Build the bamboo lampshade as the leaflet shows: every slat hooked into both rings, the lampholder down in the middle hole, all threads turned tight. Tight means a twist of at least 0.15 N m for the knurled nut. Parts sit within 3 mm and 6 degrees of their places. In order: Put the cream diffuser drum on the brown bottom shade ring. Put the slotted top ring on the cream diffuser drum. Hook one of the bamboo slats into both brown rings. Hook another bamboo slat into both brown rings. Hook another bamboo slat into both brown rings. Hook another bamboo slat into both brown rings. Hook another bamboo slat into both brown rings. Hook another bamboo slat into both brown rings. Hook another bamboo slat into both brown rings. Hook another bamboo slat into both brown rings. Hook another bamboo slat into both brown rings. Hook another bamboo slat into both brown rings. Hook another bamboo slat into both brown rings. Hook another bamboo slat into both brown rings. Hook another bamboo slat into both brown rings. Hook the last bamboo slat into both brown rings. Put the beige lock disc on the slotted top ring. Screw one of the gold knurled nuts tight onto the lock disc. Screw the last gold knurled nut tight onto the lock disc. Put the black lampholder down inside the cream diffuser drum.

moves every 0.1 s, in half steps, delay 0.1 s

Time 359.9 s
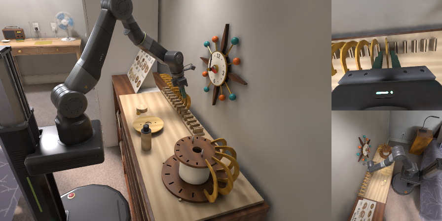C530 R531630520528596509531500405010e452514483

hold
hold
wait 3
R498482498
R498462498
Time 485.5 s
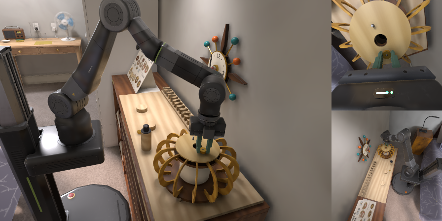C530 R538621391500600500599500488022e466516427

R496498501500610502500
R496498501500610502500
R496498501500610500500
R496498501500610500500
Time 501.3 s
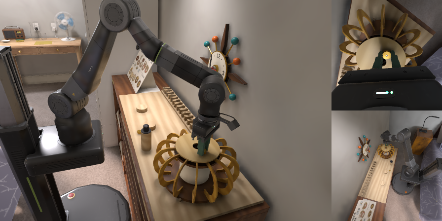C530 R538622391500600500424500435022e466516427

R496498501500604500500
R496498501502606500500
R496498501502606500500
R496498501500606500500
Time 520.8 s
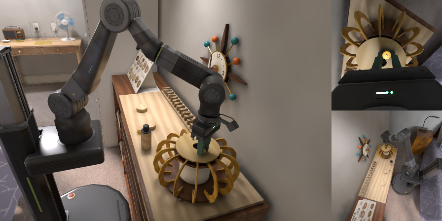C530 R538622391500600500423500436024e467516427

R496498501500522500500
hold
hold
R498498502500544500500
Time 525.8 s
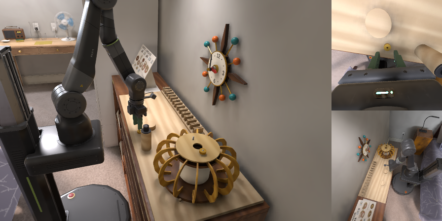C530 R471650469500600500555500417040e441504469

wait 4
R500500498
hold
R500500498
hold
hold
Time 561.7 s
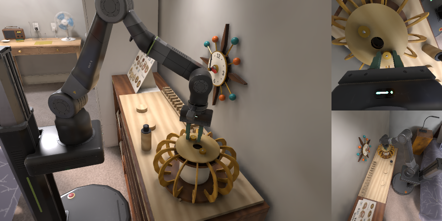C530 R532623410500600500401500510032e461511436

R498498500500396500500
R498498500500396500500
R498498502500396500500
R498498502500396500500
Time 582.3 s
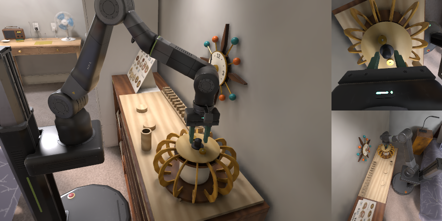C530 R535614401500600500401500490042e460510432

R477416532
R463434554
R448454575
R437468589
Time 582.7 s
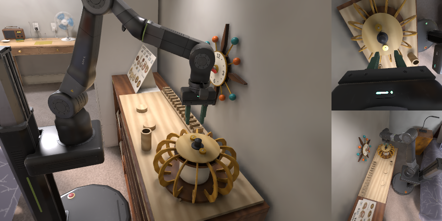C530 R530601409501600500401501490052e451505436

R434478593
R435480591
R445484579
R454486564
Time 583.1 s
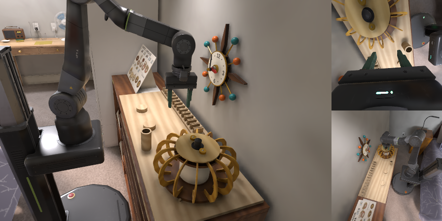C530 R516596429501600500401501490060e435499443

R469492543
R480494527
R491496513
hold
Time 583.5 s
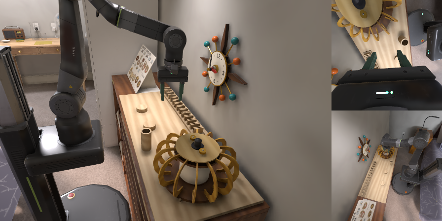C530 R510594437500600500401500490060e426496445

hold
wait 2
R500500500
hold
R500500500
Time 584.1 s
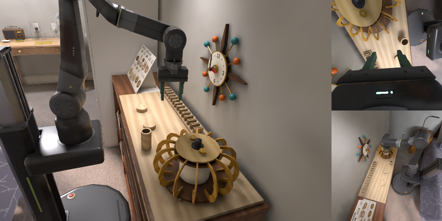C530 R510594437500600500401500490060e426496445

hold
hold
hold
hold
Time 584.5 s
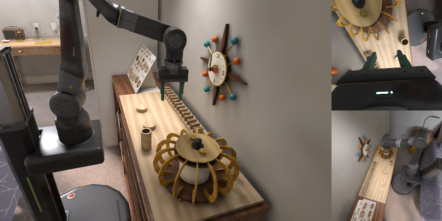C530 R510594437500600500401500490060e427496445

hold
hold
hold
hold
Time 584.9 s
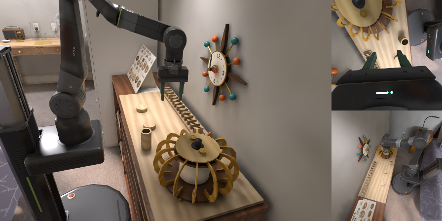C530 R510594437500600500401500490060e427496445

done
